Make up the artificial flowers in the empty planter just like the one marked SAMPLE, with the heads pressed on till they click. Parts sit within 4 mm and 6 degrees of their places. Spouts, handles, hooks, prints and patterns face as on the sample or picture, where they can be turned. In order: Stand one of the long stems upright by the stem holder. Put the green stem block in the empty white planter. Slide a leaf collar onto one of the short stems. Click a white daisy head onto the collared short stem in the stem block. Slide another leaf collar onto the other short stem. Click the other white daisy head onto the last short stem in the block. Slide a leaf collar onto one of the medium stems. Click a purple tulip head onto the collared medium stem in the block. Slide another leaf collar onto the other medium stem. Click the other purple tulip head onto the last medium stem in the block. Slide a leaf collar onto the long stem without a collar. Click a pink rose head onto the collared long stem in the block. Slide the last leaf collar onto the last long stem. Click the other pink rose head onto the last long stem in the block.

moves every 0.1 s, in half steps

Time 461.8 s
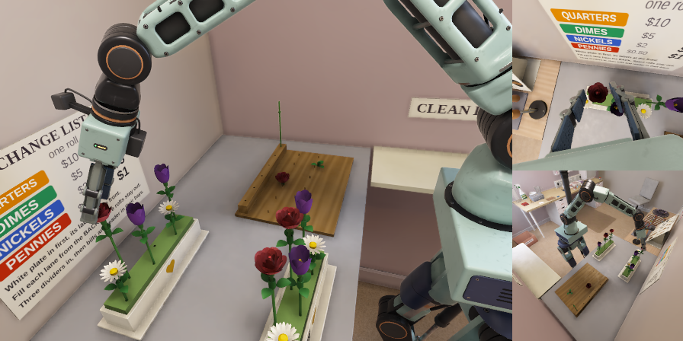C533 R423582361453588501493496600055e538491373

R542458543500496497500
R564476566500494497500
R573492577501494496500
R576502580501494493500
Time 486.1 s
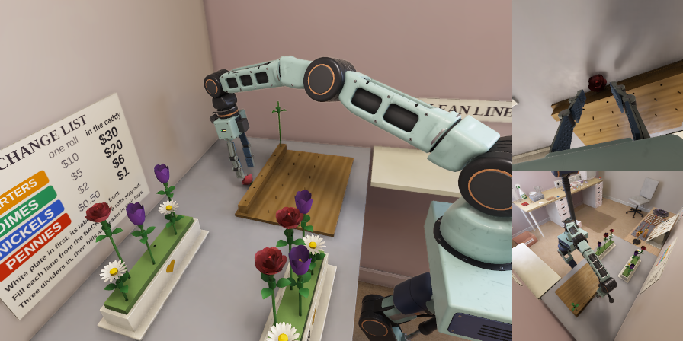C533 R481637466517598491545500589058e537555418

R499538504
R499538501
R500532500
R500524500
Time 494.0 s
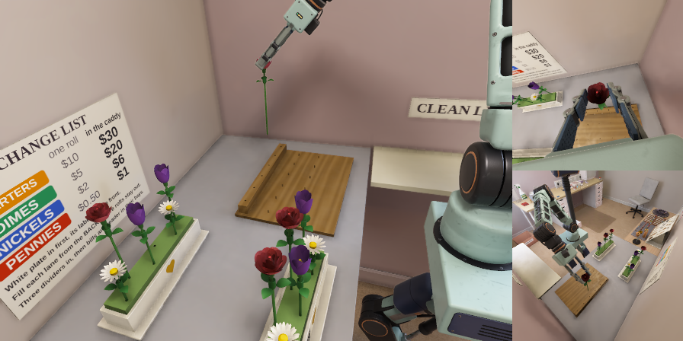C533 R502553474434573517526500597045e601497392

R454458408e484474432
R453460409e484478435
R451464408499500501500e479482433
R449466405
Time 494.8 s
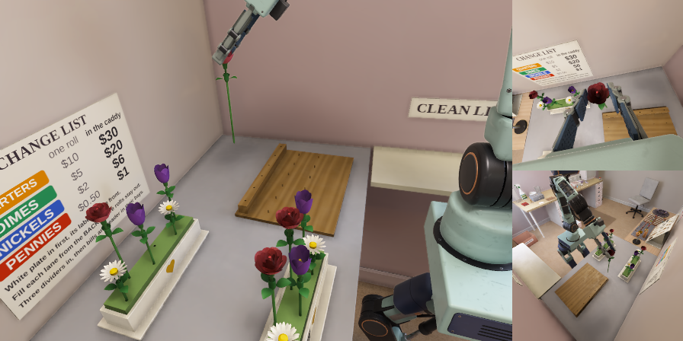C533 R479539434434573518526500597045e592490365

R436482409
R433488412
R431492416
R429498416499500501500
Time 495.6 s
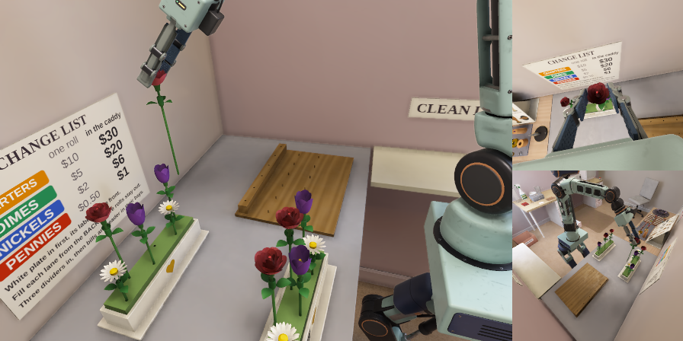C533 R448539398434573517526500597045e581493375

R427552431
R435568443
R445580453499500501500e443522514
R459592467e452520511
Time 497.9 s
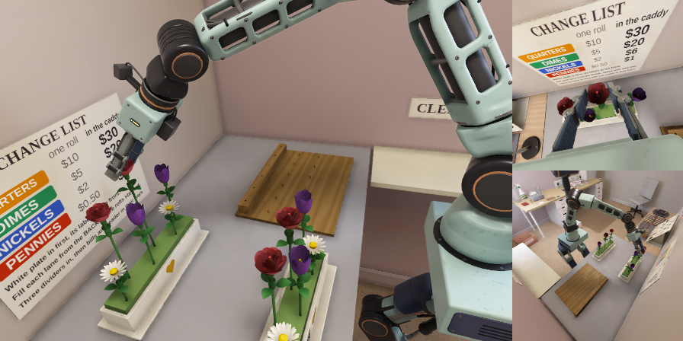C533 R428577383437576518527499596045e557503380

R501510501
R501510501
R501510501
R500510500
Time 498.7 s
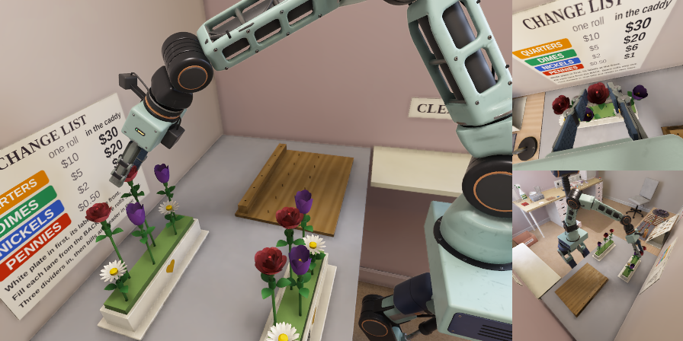C533 R429582383437576518527499596045e556503380

R501510501
R503510500
R501510499
R500510500
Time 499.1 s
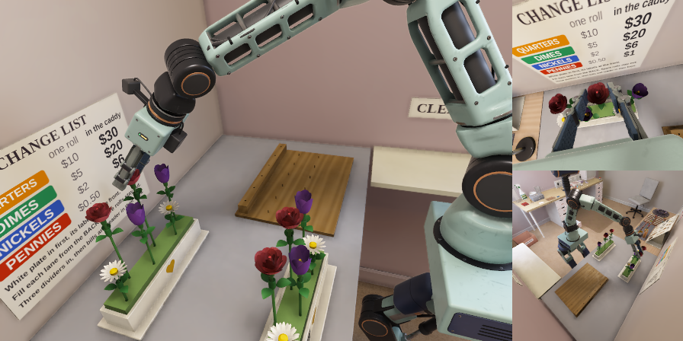C533 R430584383437576518527499596045e556503380

R500510500
R500510500
R500510500
R501510501
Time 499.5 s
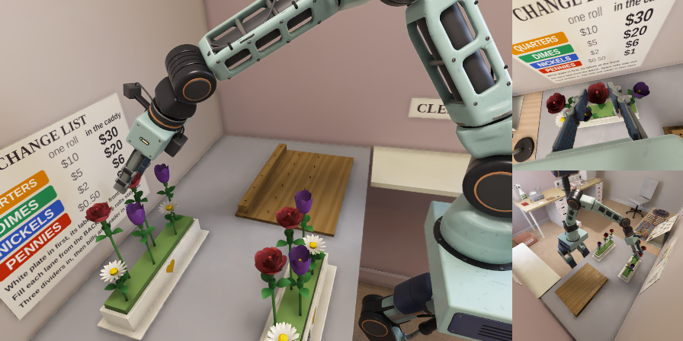C533 R430586383437576518527499596045e556503380

R503510503
R504508501
hold
hold
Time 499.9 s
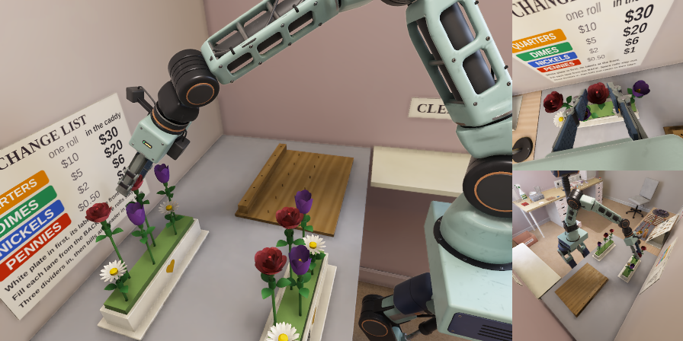C533 R430588383437576518526499596045e556503380

hold
R500500500499500501500
R501500501499500504511
hold
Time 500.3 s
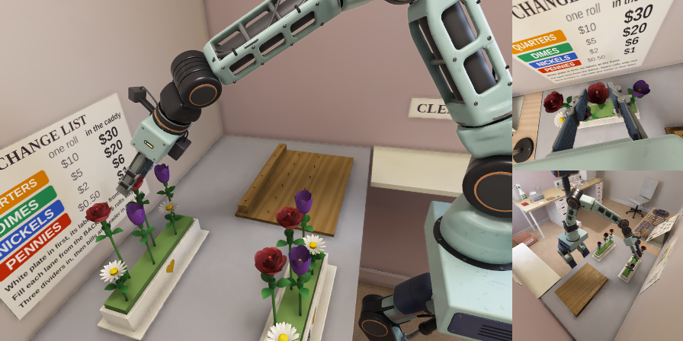C533 R430588384436575518527500596047e556503380

hold
hold
hold
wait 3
R500486500
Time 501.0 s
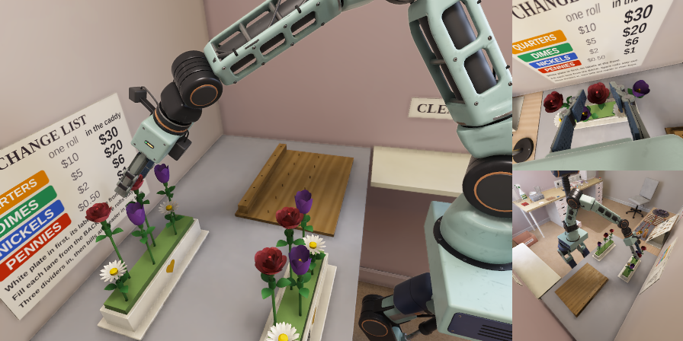C533 R430588384436575518527500596056e556503380

R500470500
R503454500
R503444497
R507428499e523490506
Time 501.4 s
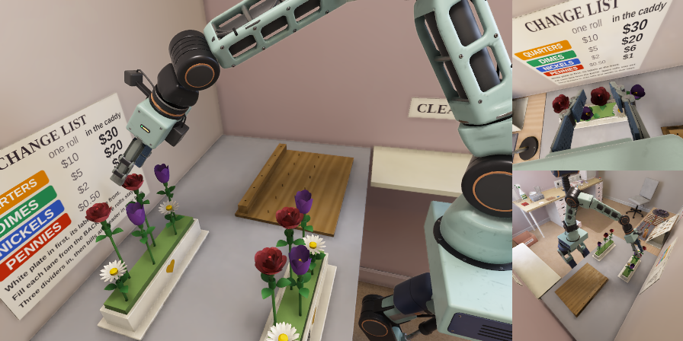C533 R431579384436574518527500596056e559501379

R516416496
R524414496
R527424490
R530444490
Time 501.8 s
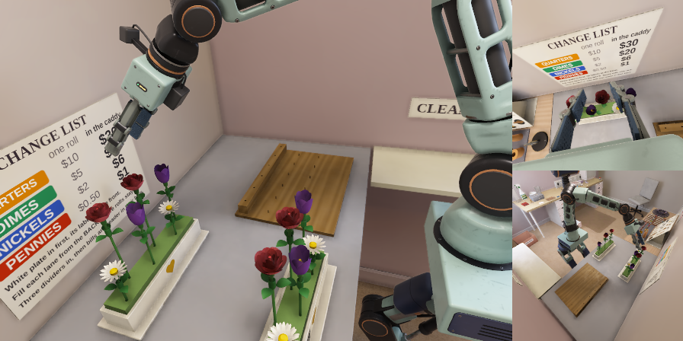C533 R435561382436574518527500596056e567497378

R530468493
R518496496
R506512497
R500512500
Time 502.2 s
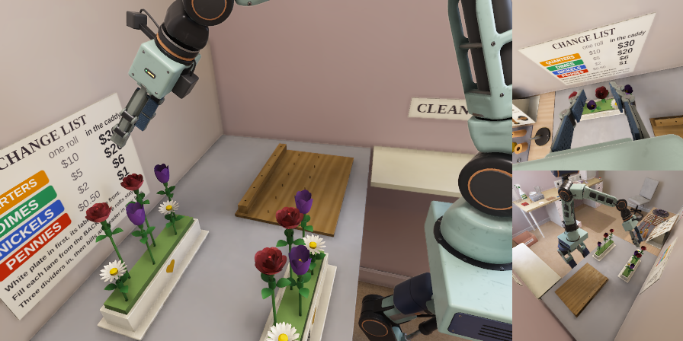C533 R439558381436574518527500596056e571495375

R500504500
hold
hold
hold
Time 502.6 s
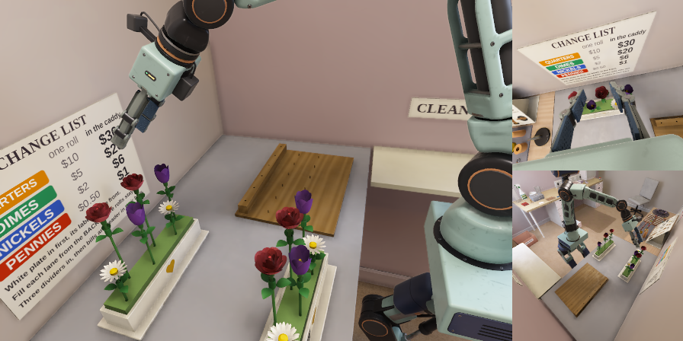C533 R439559381436574518527500596056e571495375

hold
hold
hold
hold
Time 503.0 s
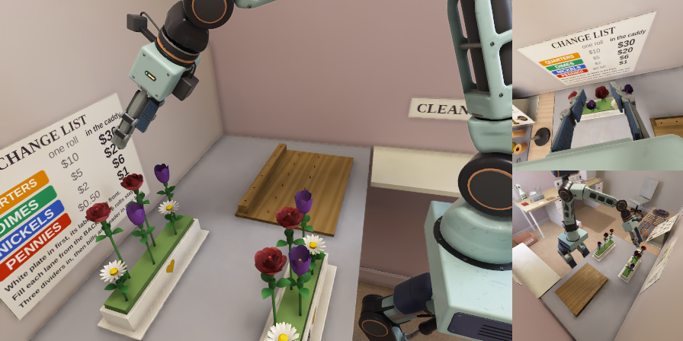C533 R439559381436574518527500596056e571495375

done
